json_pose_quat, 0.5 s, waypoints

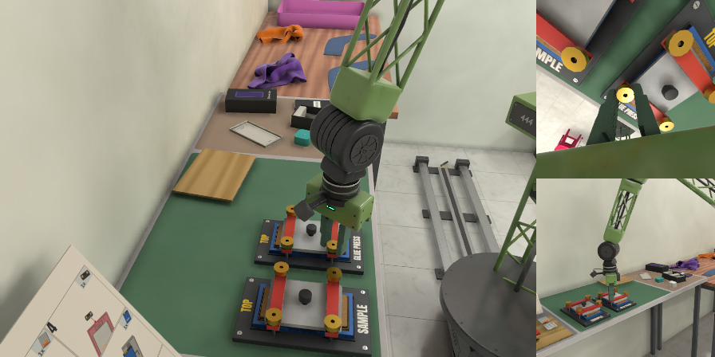R 802 116 867, 0 0 -100, 49 -87 0, 24. Base. Camera 1140 674 1470, -29 -77 -57, -94 34 0
{"arm": {"position": [0.802, 0.116, 0.867], "rotation": [0.001, 0.968, 0.251, -0.001], "gripper": 0.024}, "base": [0.000, 0.000, 0.000]}

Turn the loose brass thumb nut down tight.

{"arm": {"position": [0.802, 0.117, 0.866], "rotation": [0.001, 0.973, 0.229, -0.001], "gripper": 0.039}}
